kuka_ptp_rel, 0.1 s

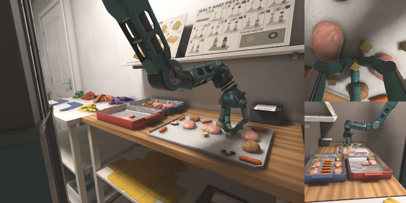R joints -9 24 75 -38 -87 -107, 537 4 26, 0 0 -100, -41 91 0, 17, tips 0 -16 152, 15 9 152, -15 9 152. Torso joints 777. Base. Camera -15 -389 270, 45 87 -19, 88 -46 -5

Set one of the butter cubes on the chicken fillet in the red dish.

PTP_REL {A1 0.00, A2 0.12, A3 1.76, A4 0.01, A5 -1.48, A6 -1.16}
GRIP(2.6)
